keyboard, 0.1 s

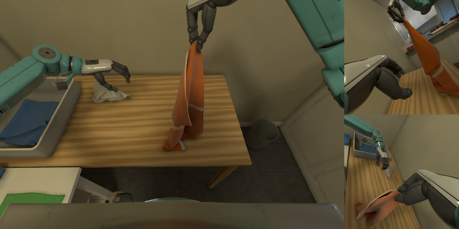R 65 216 386, -4 100 -8, -67 3 74, 0, tips 16 38 125, 22 51 126, 3 46 125. L -197 406 435, 45 89 3, -82 43 -39, 46, tips 15 -16 124, 21 -77 125, 4 -77 125. Base. Head 0 54. Camera 758, 0 81 58, 100 0 0

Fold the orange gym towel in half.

-
